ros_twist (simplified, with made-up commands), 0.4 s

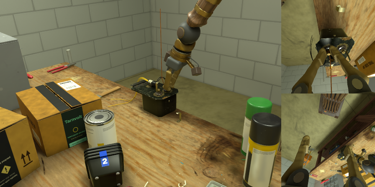R 363 22 379, 0 0 -100, 0 100 0, 100. L 562 299 100, 34 -9 -94, 24 97 0, 10. Camera 322 1119 468, 36 -83 -42, -93 -37 -6

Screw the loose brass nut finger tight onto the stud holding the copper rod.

right_twist: {linear: {x: 0.000, y: 0.000, z: 0.000}, angular: {x: 0.00, y: 0.00, z: 0.00}}
right_gripper: {position: 0.100}
left_twist: {linear: {x: 0.005, y: 0.007, z: 0.000}, angular: {x: 0.00, y: -0.02, z: -1.04}}
left_gripper: {position: 0.007}
